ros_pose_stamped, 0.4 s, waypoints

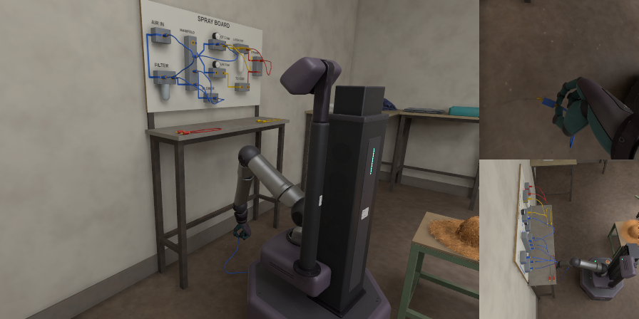R 563 -109 152, 42 30 -86, -40 -79 -47, 0, tips 17 37 106, 22 53 108, 6 45 63, -10 43 56, -22 42 51. Base. Camera -502 873 996, 71 -66 -25, -68 -74 2
pose: {position: {x: 0.5630, y: -0.1094, z: 0.1523}, orientation: {x: -0.931, y: 0.251, z: -0.167, w: 0.207}}
gripper: {position: 0.0000}
thumb: {thumb_x: 0.0174, thumb_y: 0.0373, thumb_z: 0.1063}
index: {index_x: 0.0217, index_y: 0.0526, index_z: 0.1082}
middle: {middle_x: 0.0065, middle_y: 0.0449, middle_z: 0.0626}
ring: {ring_x: -0.0102, ring_y: 0.0426, ring_z: 0.0560}
little: {little_x: -0.0220, little_y: 0.0416, little_z: 0.0508}
base: {forward: 0.0000, left: 0.0000, turn_left: 0.000}

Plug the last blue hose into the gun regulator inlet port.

pose: {position: {x: 0.5140, y: -0.0496, z: 0.2252}, orientation: {x: -0.885, y: 0.217, z: -0.142, w: 0.386}}
thumb: {thumb_x: 0.0182, thumb_y: 0.0468, thumb_z: 0.1014}
index: {index_x: 0.0207, index_y: 0.0438, index_z: 0.1020}
middle: {middle_x: 0.0065, middle_y: 0.0449, middle_z: 0.0624}
ring: {ring_x: -0.0104, ring_y: 0.0426, ring_z: 0.0560}
little: {little_x: -0.0217, little_y: 0.0415, little_z: 0.0505}
base: {forward: 0.0001, left: -0.0001, turn_left: 0.000}
